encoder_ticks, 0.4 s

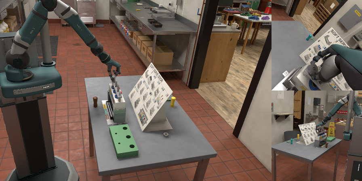R joints -81 26 117 -1 0, 128 538 1054, 0 2 -100, 15 99 2, 8, tips 4 28 125, 27 59 126, 6 43 73. Torso joints 748. Base. Camera 1329 -102 1714, -72 49 -49, 53 84 7
1124,2343,3381,2036,2049,8,4,28,125,27,59,126,6,43,73,748,0,0,2048

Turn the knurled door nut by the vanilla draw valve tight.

1125,2343,3382,2036,2048,0,18,36,122,18,50,122,6,43,73,748,0,0,2048
